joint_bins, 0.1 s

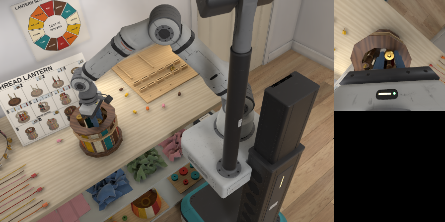R joints -54 31 97 0 52 -167, 384 449 176, 0 0 -100, -66 75 0, 27. Torso joints 505. Base. Camera -519 619 1092, 61 -33 -72, -56 -83 -9

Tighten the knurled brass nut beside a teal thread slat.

128 128 128 128 128 128 50 128 128 128 128
